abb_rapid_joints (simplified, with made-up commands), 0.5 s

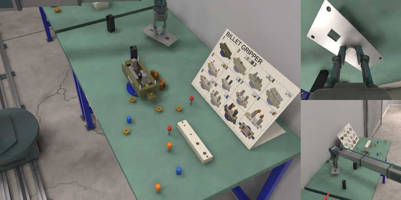R joints 19 88 247 257 0 -88 -85, 960 -315 67, 0 0 -100, 91 -41 0, 27. Torso joints 678. Base. Camera 265 -1537 1027, 32 61 -73, 89 -46 0
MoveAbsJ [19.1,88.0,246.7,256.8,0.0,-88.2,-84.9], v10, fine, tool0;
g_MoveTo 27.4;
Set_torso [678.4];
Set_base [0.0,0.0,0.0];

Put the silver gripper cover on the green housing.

MoveAbsJ [27.8,91.6,221.5,231.3,0.2,-91.7,-85.3], v300, fine, tool0;
g_MoveTo 17.8;
